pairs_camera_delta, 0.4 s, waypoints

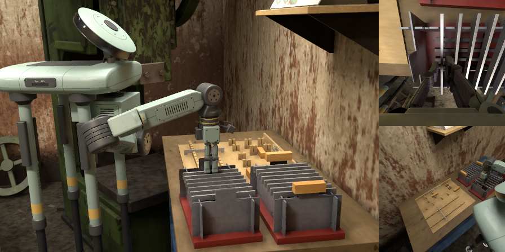R 70 136 1353, 3 97 25, 15 25 -96, 15. Base. Camera 630, -3 -97 -26

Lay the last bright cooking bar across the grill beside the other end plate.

position x=-2 y=-70 z=+36 rotation rx=+0.0 ry=+0.0 rz=-0.1 grip=+5 | base forward=+0 left=+0 turn_left=+0.0
